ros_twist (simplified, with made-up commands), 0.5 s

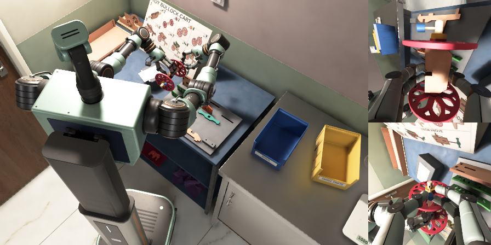R 658 -150 211, 1 71 -70, -23 -68 -69, 8, tips 0 -10 145, 12 18 146, -12 12 146. L 589 -96 194, -23 -68 -70, 23 66 -72, 42, tips 0 44 146, 12 -15 146, -12 -14 146. Base. Camera -459 -390 1367, 54 12 -83, 21 -98 0

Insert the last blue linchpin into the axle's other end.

right_twist: {linear: {x: 0.006, y: 0.001, z: -0.003}, angular: {x: 0.00, y: 0.00, z: 0.00}}
right_gripper: {position: 0.000}
right_thumb: {thumb_x: 0.000, thumb_y: 0.000, thumb_z: 0.000}
right_index: {index_x: 0.000, index_y: 0.000, index_z: 0.000}
right_middle: {middle_x: 0.000, middle_y: 0.000, middle_z: 0.000}
left_twist: {linear: {x: 0.000, y: 0.000, z: 0.000}, angular: {x: 0.00, y: 0.00, z: 0.00}}
left_gripper: {position: 0.027}
left_thumb: {thumb_x: 0.000, thumb_y: 0.000, thumb_z: 0.000}
left_index: {index_x: 0.000, index_y: 0.000, index_z: 0.000}
left_middle: {middle_x: 0.000, middle_y: 0.000, middle_z: 0.000}
cmd_vel: {linear: {x: 0.000, y: 0.000}, angular: {z: 0.000}}
